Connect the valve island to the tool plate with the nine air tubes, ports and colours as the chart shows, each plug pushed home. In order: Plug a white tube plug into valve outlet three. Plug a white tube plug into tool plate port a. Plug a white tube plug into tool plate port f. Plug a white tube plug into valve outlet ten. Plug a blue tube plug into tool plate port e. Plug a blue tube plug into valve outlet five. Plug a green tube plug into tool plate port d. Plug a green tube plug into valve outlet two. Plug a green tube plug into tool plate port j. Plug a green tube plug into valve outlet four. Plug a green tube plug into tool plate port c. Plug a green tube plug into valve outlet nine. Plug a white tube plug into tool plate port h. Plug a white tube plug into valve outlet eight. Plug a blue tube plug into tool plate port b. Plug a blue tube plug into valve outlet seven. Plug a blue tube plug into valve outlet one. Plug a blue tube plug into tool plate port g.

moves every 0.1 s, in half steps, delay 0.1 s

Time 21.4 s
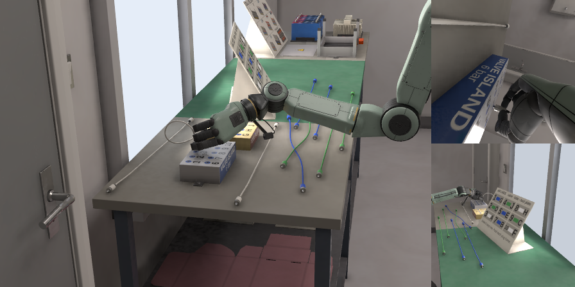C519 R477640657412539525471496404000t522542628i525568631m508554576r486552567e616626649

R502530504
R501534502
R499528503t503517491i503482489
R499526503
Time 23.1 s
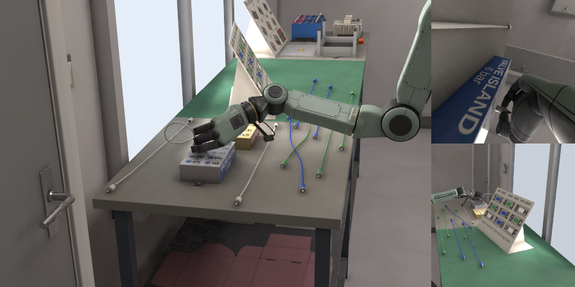C519 R478642657412540525471496404003t519541628i524570631m508554576r486552567e617626649

Rt502496501i499505500m500500507r500499506
Rt502500501i500501500m500500507r501499507
Rt501502501i500499500m500500507r501499506
Rm500499506r500498505
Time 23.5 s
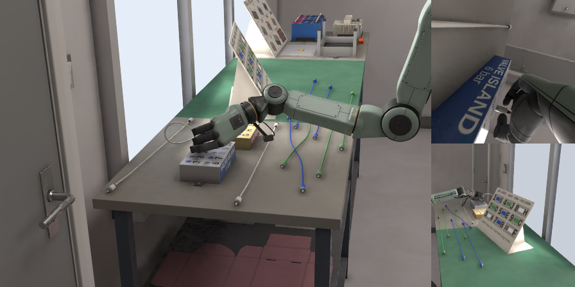C519 R477642657412540525471496404011t521535628i523577631m508554583r486550574e617626649

Ri500499500r500499503
R500498500
R508490498
R522478494
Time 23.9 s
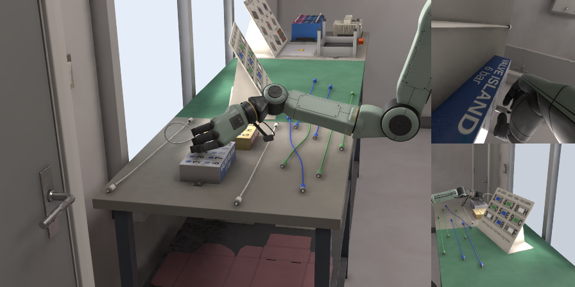C519 R477642657412540525471496404009t522537629i523576631m508553589r487549579e617626649

R534466493499502498500
R541456494499504498500
R537462505499514494500
R524476524497526488500t500499500i500501500
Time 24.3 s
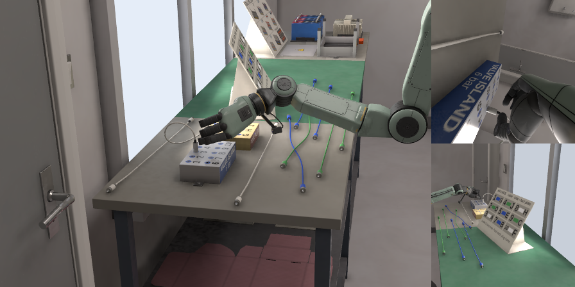C519 R484635656413541526470496405009t522537629i523576631m508553589r487549579e622627647

R512488541493536486500t500495500i499505500
R504496551490544483500
R500500557487550482500i500503500
R501500559487552482500
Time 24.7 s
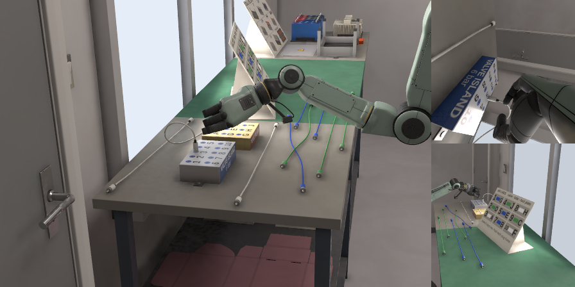C519 R489632665427552545446497416014t522533629i523580631m508553589r487549579e624627646

R502498561485554483500
R502498561483556483500
R502498561480556485500
R501498559479556488500
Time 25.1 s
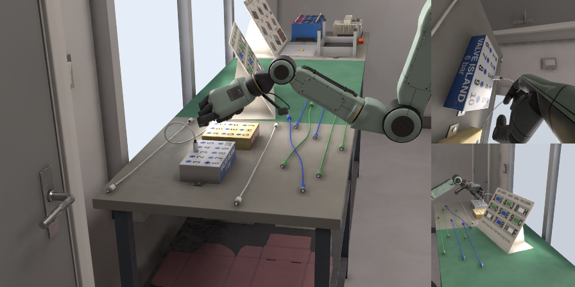C519 R490633679458566562416498445016t522532629i523581631m508553589r487549579e616626647

R500496557480556490500
R502496556479556492500
R503494554478556495500
R504492551477554498500
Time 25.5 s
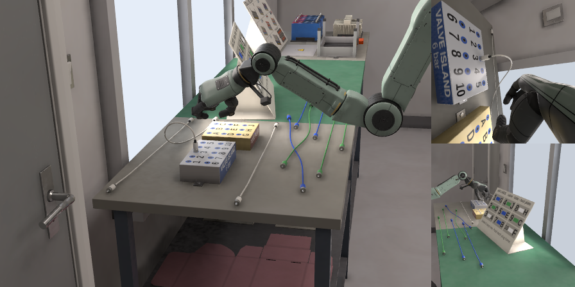C519 R492632692490579560401498486016t522532629i523581631m508553589r487549579e603621650

R503492549476554500500
R503492549477556502500
R504490547478556506500
R505488544480556509500
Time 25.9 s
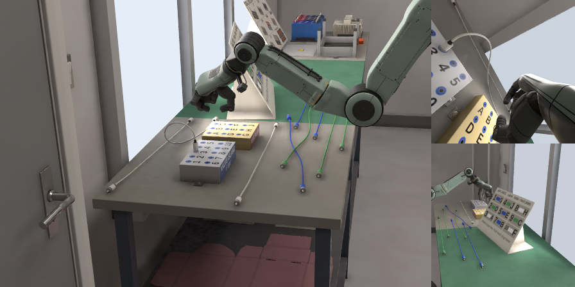C519 R494631703513589543404500528016t522532629i523581631m508553589r487549579e592616654

R506488541481554511500
R505486540482554513500
R505486540483554515500
R504488538483554517500
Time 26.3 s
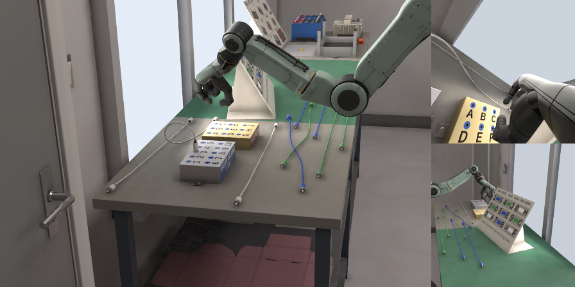C519 R495629712519596521425500566016t522532629i523581631m508553589r487549579e584610660

R506488537486556518500
R506486537490556520500
R506486537492554521500
R506488537495554522500
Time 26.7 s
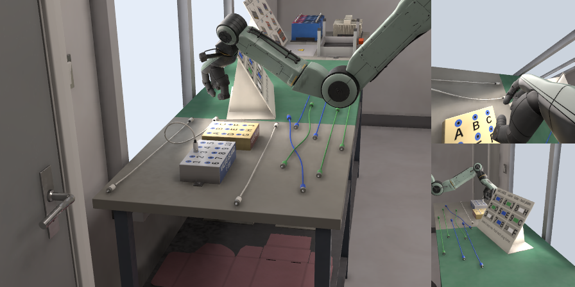C519 R496626719510599503459501591016t522532629i523581631m508553589r487549579e580606664

R504488538497554521500
R504488538499554522500
R504488538502556523500
R505488535504556522500
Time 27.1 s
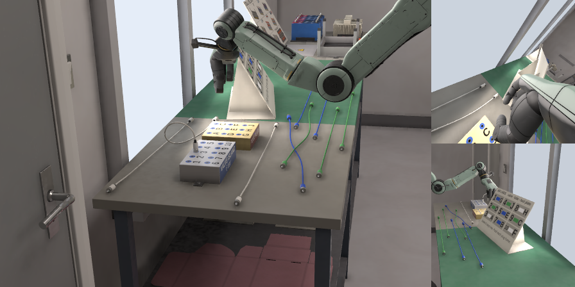C519 R497624728492600499500501600016t522532629i523581631m508553589r487549579e577603668

R504488536506554522500
R504490536510554522500
R504488536512554521500
R503488534514554520500
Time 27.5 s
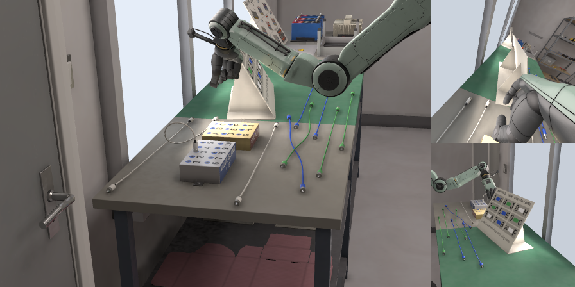C519 R497621736476597510542501591016t522532629i523581631m508553589r487549579e575599670

R503490534515554517500
R502490532516550515500
R501492526514540511500
R500494518510528507500
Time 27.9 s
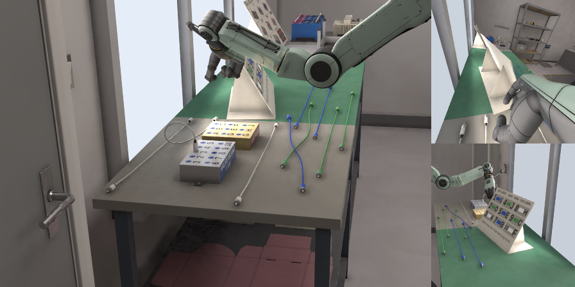C519 R497618745471591531575501566016t522532629i523581631m508553589r487549579e569593672

R501496511506518504500
hold
R501500502
hold
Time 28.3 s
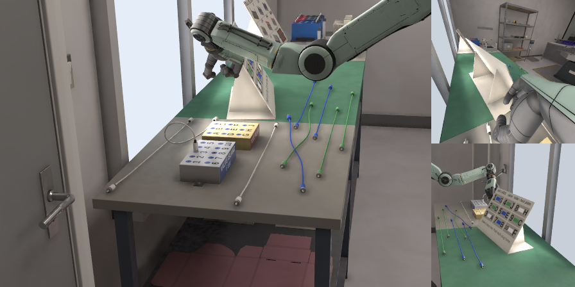C519 R497618748474588540584500554016t522532629i523581631m508553589r487549579e566589673

hold
R500502500
R500512500e499514498
R502526499e499528498
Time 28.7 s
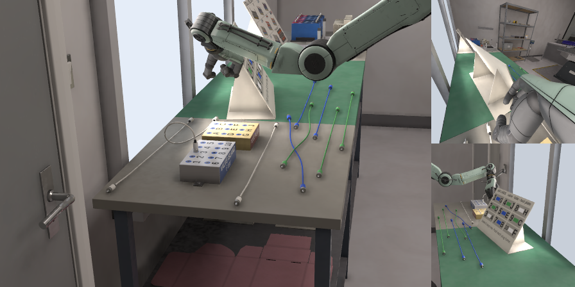C519 R497618748473588540584500554016t522532629i523581631m508553589r487549579e566589673

R500540500e501538497
R498548501e501542497
R500552500e501544497
R499544498e501542497
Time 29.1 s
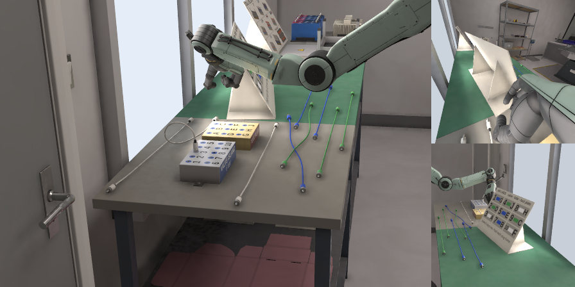C519 R497628749474588540584500555016t522532629i523581631m508553589r487549579e566597673

R499538498e499540498
R502538499e500542500
R500538500e500542500
R500542500e500542500
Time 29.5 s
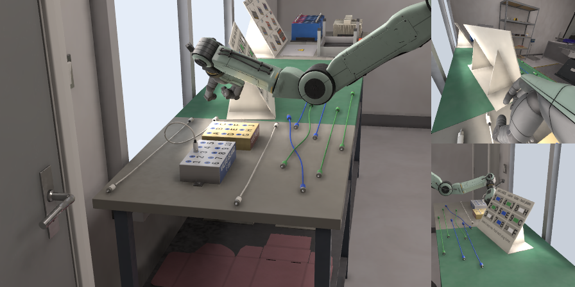C519 R497637748474588540584500555016t522532629i523581631m508553589r487549579e566606673

R500540500e500540500
R500538500e500540500
R500532500e498540501
R500520500e498530501
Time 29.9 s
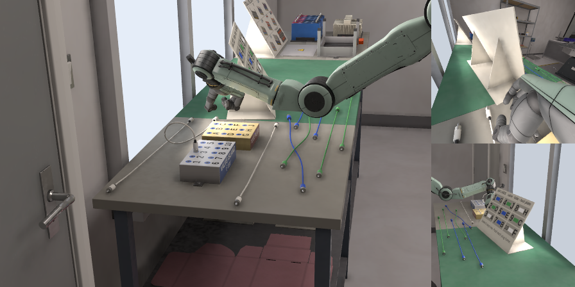C519 R497646748474588540584500555016t522532629i523581631m508553589r487549579e566615673

hold
hold
hold
hold
